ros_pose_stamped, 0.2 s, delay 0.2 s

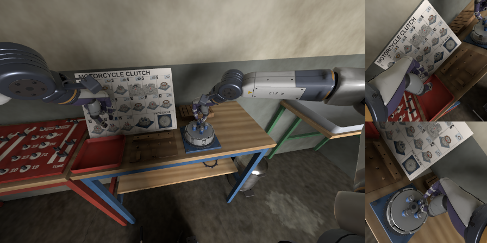R 561 -168 939, 0 0 -100, 88 47 0, 8, tips 15 30 124, 15 63 125, 6 44 74, -10 40 66, -22 39 59. L 497 177 1033, 0 0 -100, -97 26 0, 11, tips 15 -28 124, 15 -66 126, 7 -43 74, -10 -40 66, -22 -39 59. Base. Camera 133 -15 1308, 75 -13 -65, -18 -98 0
right_pose: {position: {x: 0.5610, y: -0.1684, z: 0.9394}, orientation: {x: -0.513, y: -0.858, z: 0.002, w: 0.001}}
right_gripper: {position: 0.0084}
right_thumb: {thumb_x: 0.0150, thumb_y: 0.0300, thumb_z: 0.1240}
right_index: {index_x: 0.0154, index_y: 0.0632, index_z: 0.1255}
right_middle: {middle_x: 0.0058, middle_y: 0.0436, middle_z: 0.0741}
right_ring: {ring_x: -0.0097, ring_y: 0.0401, ring_z: 0.0661}
right_little: {little_x: -0.0216, little_y: 0.0393, little_z: 0.0594}
left_pose: {position: {x: 0.4974, y: 0.1766, z: 1.0327}, orientation: {x: -0.608, y: 0.794, z: 0.000, w: 0.001}}
left_gripper: {position: 0.0113}
left_thumb: {thumb_x: 0.0150, thumb_y: -0.0283, thumb_z: 0.1242}
left_index: {index_x: 0.0154, index_y: -0.0658, index_z: 0.1257}
left_middle: {middle_x: 0.0067, middle_y: -0.0434, middle_z: 0.0739}
left_ring: {ring_x: -0.0097, ring_y: -0.0404, ring_z: 0.0659}
left_little: {little_x: -0.0216, little_y: -0.0389, little_z: 0.0595}
base: {forward: 0.0000, left: 0.0000, turn_left: 0.000}

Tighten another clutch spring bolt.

right_pose: {position: {x: 0.5611, y: -0.1684, z: 0.9395}, orientation: {x: -0.513, y: -0.858, z: 0.002, w: 0.001}}
right_gripper: {position: 0.0000}
right_thumb: {thumb_x: 0.0147, thumb_y: 0.0345, thumb_z: 0.1240}
right_index: {index_x: 0.0160, index_y: 0.0553, index_z: 0.1255}
right_middle: {middle_x: 0.0057, middle_y: 0.0437, middle_z: 0.0743}
right_ring: {ring_x: -0.0097, ring_y: 0.0401, ring_z: 0.0663}
right_little: {little_x: -0.0206, little_y: 0.0386, little_z: 0.0597}
left_pose: {position: {x: 0.4973, y: 0.1766, z: 1.0327}, orientation: {x: -0.608, y: 0.794, z: 0.000, w: 0.001}}
left_gripper: {position: 0.0115}
left_thumb: {thumb_x: 0.0150, thumb_y: -0.0284, thumb_z: 0.1242}
left_index: {index_x: 0.0153, index_y: -0.0656, index_z: 0.1257}
left_middle: {middle_x: 0.0066, middle_y: -0.0435, middle_z: 0.0740}
left_ring: {ring_x: -0.0097, ring_y: -0.0404, ring_z: 0.0660}
left_little: {little_x: -0.0207, little_y: -0.0389, little_z: 0.0596}
